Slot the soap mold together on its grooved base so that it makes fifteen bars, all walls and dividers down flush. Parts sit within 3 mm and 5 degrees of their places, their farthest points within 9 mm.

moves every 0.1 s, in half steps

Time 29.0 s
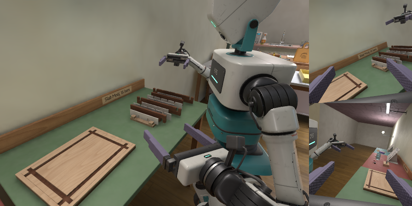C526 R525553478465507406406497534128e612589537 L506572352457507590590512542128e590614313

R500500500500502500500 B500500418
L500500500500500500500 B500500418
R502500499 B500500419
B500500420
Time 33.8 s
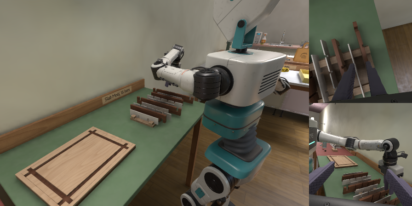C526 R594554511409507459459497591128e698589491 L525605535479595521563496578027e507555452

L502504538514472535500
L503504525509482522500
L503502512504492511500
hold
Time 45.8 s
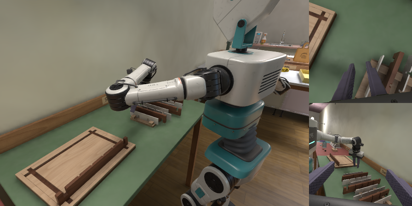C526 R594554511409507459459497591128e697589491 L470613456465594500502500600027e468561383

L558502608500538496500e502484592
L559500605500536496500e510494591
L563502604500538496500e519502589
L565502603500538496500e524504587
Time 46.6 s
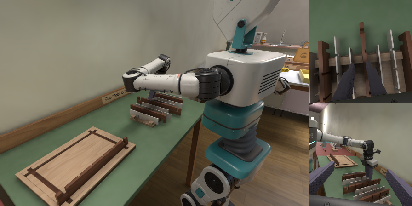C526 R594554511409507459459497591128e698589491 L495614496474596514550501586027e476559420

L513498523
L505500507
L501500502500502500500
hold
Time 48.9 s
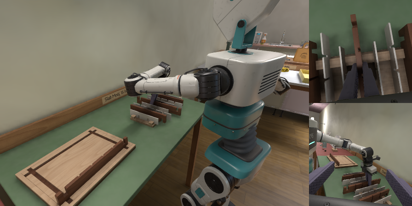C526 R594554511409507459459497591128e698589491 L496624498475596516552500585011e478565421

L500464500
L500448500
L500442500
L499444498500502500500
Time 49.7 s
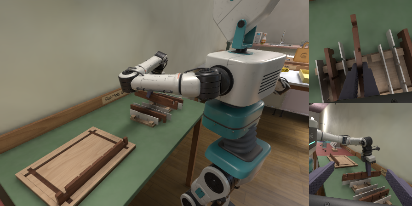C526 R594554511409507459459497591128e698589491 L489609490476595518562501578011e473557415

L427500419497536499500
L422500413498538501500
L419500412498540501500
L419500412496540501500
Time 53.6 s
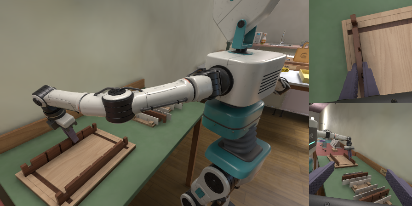C526 R594554511409507459459497591128e697589491 L408624399505595530586511450011e474554352

L502506499497500493500
L500510500495500487500
L498514501493500488500
L498516501496500489500
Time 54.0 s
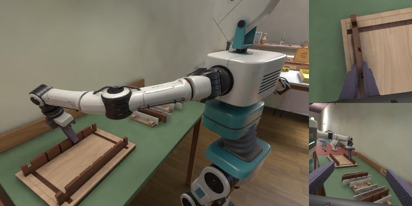C526 R594554511409507459459497591128e698589491 L408625399512596526587503450011e471555358

L499512503497500493500
L501510502499500496500
L500506500
hold
L500506500499500498513
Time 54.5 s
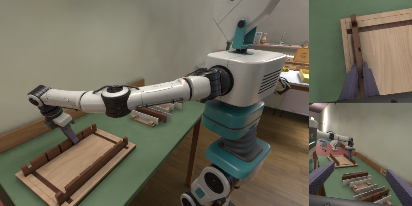C526 R594554511409507459459497591128e698589491 L408625399514596525587500450011e470556363

L500504500
L500502500
hold
hold
hold
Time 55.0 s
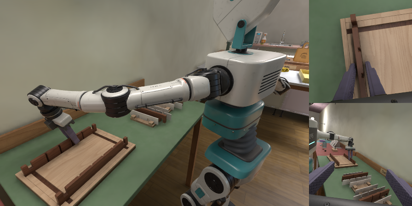C526 R594553511409507459459497591128e698589491 L408626399515596525587499450024e470556363

hold
L500492500
L500482500
L500464500
L500450500
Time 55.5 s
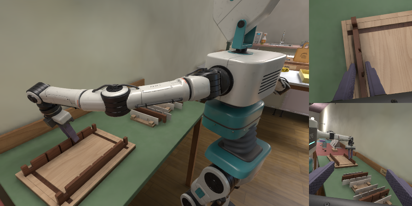C526 R594553511409507459459497591128e698589491 L408621399515596525587499450024e470555363

L504448505500502500500
L512456513500506500500
L532474530500512500500
L552492548500518500503
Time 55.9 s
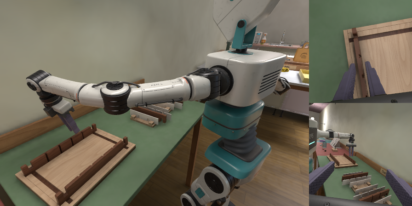C526 R594554511409507459459497591128e698589491 L411612403516596524584500446024e471552360

L569500565500526500500
L581500579502532499500
L588502585501534497500
L590502585501534497500
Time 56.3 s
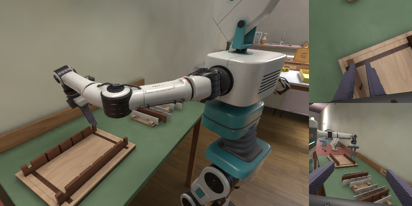C526 R594553511409507459459497591128e698589491 L428612419520596520570500429024e472553358

L590500585502534499500
L588500585502534499500
L588502585499532498500e487504544
L588502585499532498500e487504553
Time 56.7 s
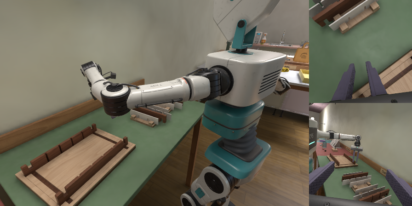C526 R594553511409507459459497591128e697589491 L447613437525596514550500413027e470554364

L588500585502534499500e487506559
L587502584502534499500e489508565
L587500584499534498500e492508577
L587500584499534498500
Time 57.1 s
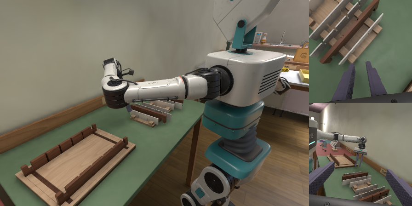C526 R594553511409507459459497591128e698589491 L467613456528596507526499403027e467556379

L587500584502534499500
L585502584502532499500
L585502584500532500500
L585500584500534500500
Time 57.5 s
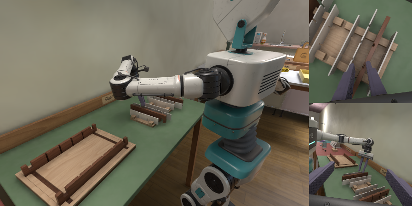C526 R594553511409507459459497591128e698589491 L486613475529596499501499400027e469557400

L585500584502534499500
L585502584502532499500
L585502584502532499500
L585500584502534499500
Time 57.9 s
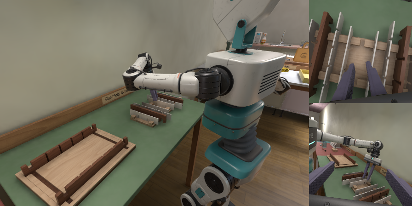C526 R594554511409507459459497591128e698589491 L505613493529595492475499403027e478557424

L585500582501534502500
L582500581501532502500
L571502571502526499500
L555502556502520499500
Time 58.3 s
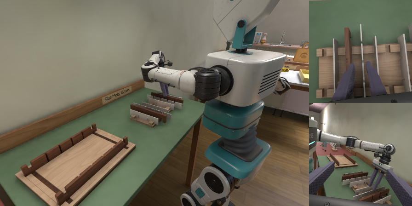C526 R594554511409507459459497591128e698589491 L522613510526595485453499412027e497555446

L532500532503512501500
L515500516503506501500
L503500507
hold
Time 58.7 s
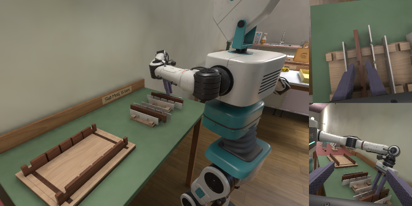C526 R594554511409507459459497591128e698589491 L527614515525596484448499415027e504553451

hold
hold
L500504500
L500512500
L500526500
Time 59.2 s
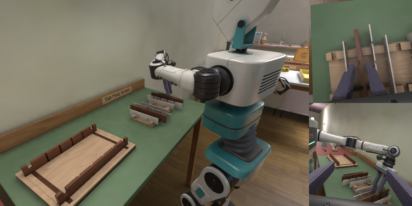C526 R594554511409507459459497591128e697589491 L527615515525596484448500415027e504554451

L500538500
L500544500
L500540500
L500528500
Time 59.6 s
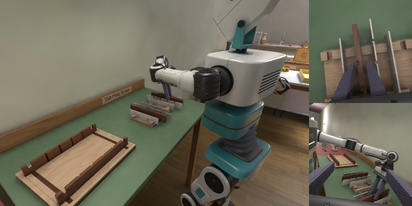C526 R594554511409507459459497591128e697589491 L527623515525596484448500415027e505558451

L501514502500500500473
L501506502
L502504499
hold
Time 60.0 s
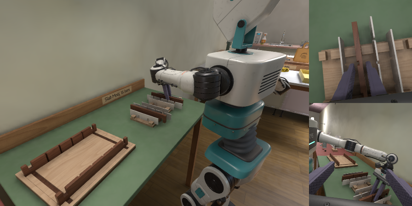C526 R594554511409507459459497591128e697589491 L527625515525596484448500415024e505559451

hold
hold
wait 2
L500492500
L500482500
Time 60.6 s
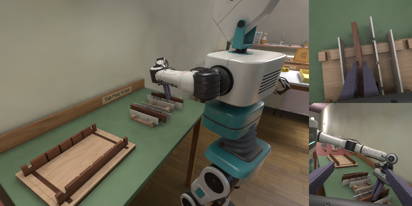C526 R594554511409507459459497591128e697589491 L527625515525596484448500415011e505559451

L500464500
L500448500
L498442501
L497446497500498500500
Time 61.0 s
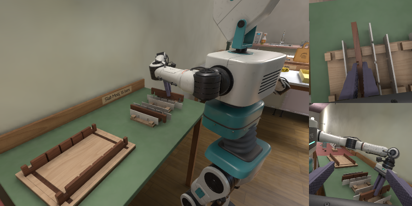C526 R594554511409507459459497591128e698589491 L527615515525596484448500415011e504554451

L492460490500492500500
L483474479500482500500
L470490462499466498500
L457498446499452498500
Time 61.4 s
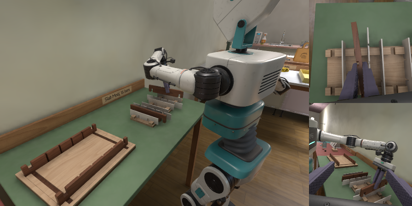C526 R594554511409507459459497591128e697589491 L523609511526596489461500408011e495553444

L446500435499442498500
L441500429499436498500
L441500427497434499500
L439498428497434499500
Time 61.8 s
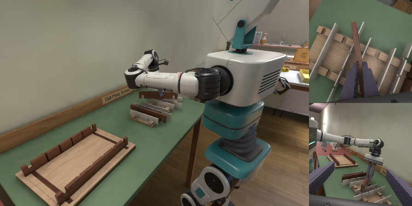C526 R594553511409507459459497591128e697589491 L510609496529596503507500400011e476557421

L439500429498436501500
L439500429500436500500e463494386
L437500428499436498500
L434498427497434499500
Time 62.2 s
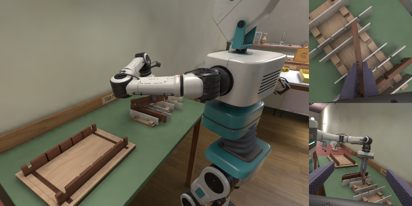C526 R594554511409507459458497591128e697589491 L497609480525595516554501416011e468556396

L434500427497434499500
L435500429500436500500
L436500426498436501500
L435500425498434501500
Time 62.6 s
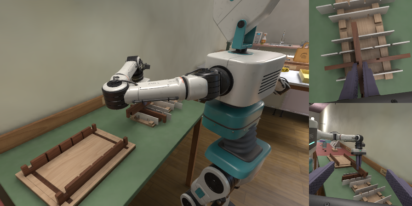C526 R594553511409507459458497591128e697589491 L482609464514596526588500452011e468555372

L433500425500434500500
L433500425499436498500
L433500425497436499500
L433500424498434501500
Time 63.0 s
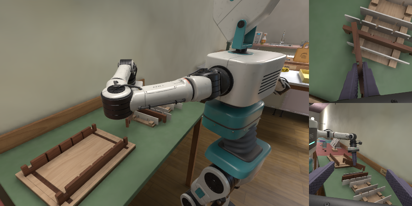C526 R594553511409507459458497591128e698589491 L468609447501596530600499499011e473552353

L433500424498434501500
L435500423500436500500
L434500421498436501500
L434500421498434501500
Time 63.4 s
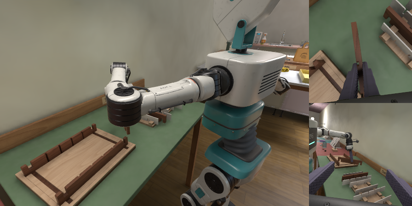C526 R594553511409507459459497591128e698589491 L453609430487596526588500547011e481548340

L435500423498436501500
L438500426500440500500
L451502438500450500500
L464504454498462501500
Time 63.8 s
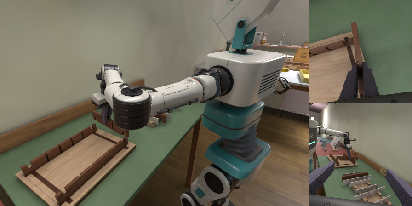C526 R594553511409507459459497591128e698589491 L440609414477596518559499581011e486546333

L479510474498478501500
L492514490
L499512496
L500506500500500500500
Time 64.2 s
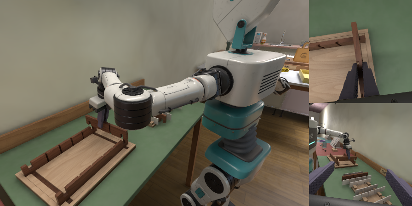C526 R594554511409507459459497591128e698589491 L437612411475596515550500586011e486545333

hold
hold
hold
L500506500
L500512500
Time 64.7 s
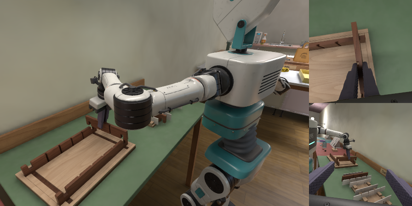C526 R594554511409507459459497591128e698589491 L437612411475596515550500586011e486545333

L500516500
L500516500
L500520500
L500524500
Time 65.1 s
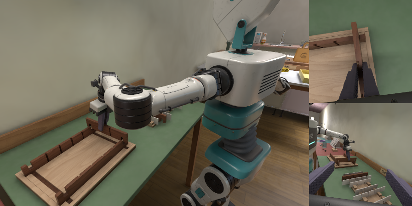C526 R594553511409507459459497591128e698589491 L437616411475596515550499586011e486545333

L499524498
L499522498
L501522497
L499522498
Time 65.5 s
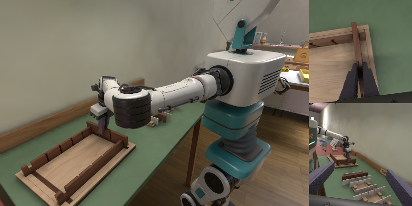C526 R594554511409507459459497591128e698589491 L437620411476596515550499586011e486546334

L499522498
L501522497
L502510499
L501506502498500501500
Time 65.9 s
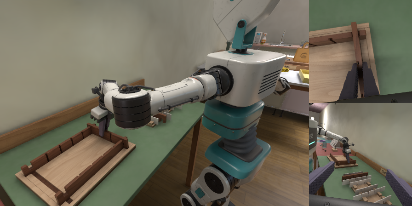C526 R594554511409507459459497591128e698589491 L437624411475596515550499586011e486546334

hold
L501502502
L501504502
L500508500
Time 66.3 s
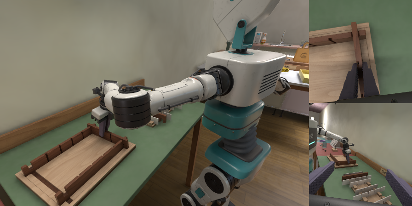C526 R594553511409507459459497591128e697589491 L437624411474595515550500586011e485546334

L500510500
L500512500
hold
hold
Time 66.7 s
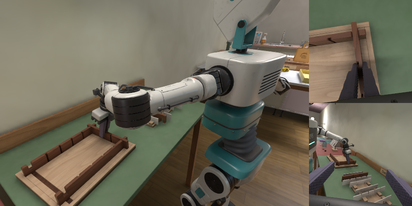C526 R594553511409507459459497591128e698589491 L437625411474595515550500586011e485546334

hold
L500504500499500498513
L500502500
hold
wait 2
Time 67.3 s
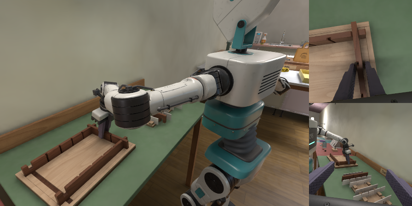C526 R594554511409507459459497591128e698589491 L437626411475596515550500586024e485546334

hold
hold
hold
L500492500
L500482500
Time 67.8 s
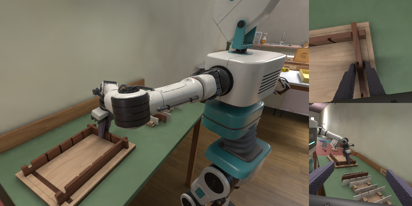C526 R594553511409507459459497591128e698589491 L437624411475596515550500586024e485546334

L500464500
L500450500
L502448506
L508456514500500500500
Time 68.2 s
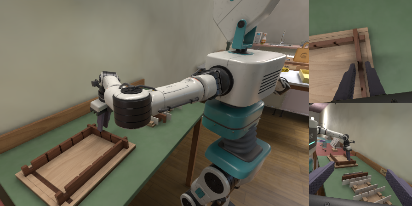C526 R594553511409507459459497591128e698589491 L438614412475596515550500587024e486545333

L519474538501500502500
L533492562501502504503
L546502583502502506500
L556502596504500505500
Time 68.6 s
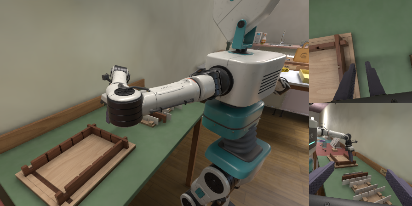C526 R594553511409507459459497591128e698589491 L446612426472595516551500586024e481548340

Re498500501 L562502602504500505500e455522576
L568502600505502507500
L575500595503502507500
L581504590502502506500
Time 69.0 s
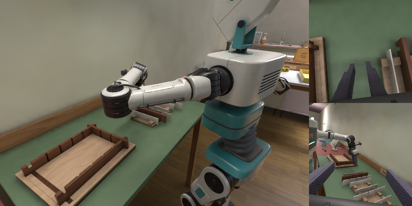C526 R594553511409507459459497591128e697589491 L462613448467593519552501586027e471554358

L585502589504502505500
L588502581504500505500e482518611
L580502569504500505500
L566500558503502503500
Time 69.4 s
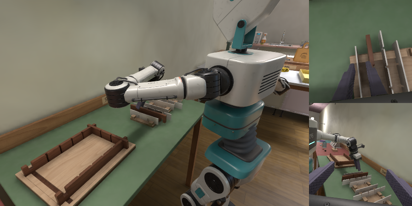C526 R594554511409507459459497591128e697589491 L479613465464591522552500585027e467558382

L545502536503502501500
L523502519
L509500505
hold
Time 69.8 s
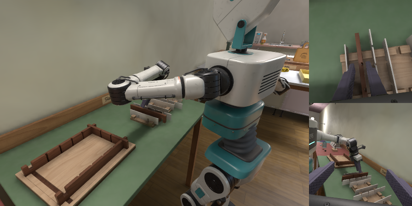C526 R594554511409507459459497591128e697589491 L484613468464590523552500585027e468560391

hold
hold
L500506500
L500512500
L500526500
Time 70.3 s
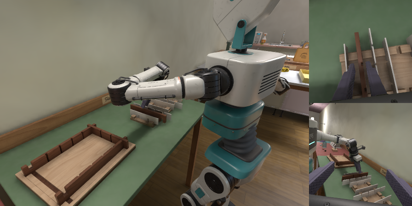C526 R594554511409507459459497591128e697589491 L484615469464590523553500585027e468560390

L498538501
L500544500
L500542500
L500530500
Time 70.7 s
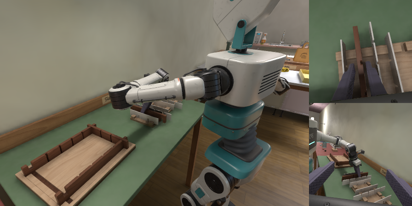C526 R594554511409507459459497591128e697589491 L484624468464590523553500585027e468564390

L500516500501500502473
L500506500
L500502500500500500500
hold
